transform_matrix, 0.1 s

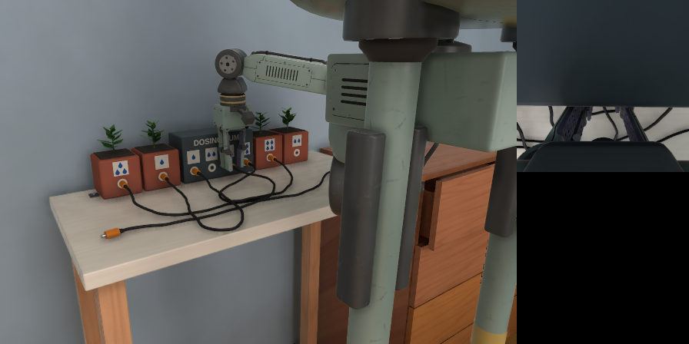R 739 -62 48, 5 -1 -100, 1 -100 1, 29. Base. Camera -136 432 315, 80 -52 -28, -55 -84 -1
matrix: 0.999 0.011 0.048 0.739 0.011 -1.000 -0.007 -0.062 0.048 0.008 -0.999 0.048; gripper: 0.029
base: 0.000 0.000 0.000

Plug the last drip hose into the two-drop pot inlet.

matrix: 0.997 -0.012 0.081 0.737 -0.010 -1.000 -0.014 -0.063 0.081 0.013 -0.997 0.052
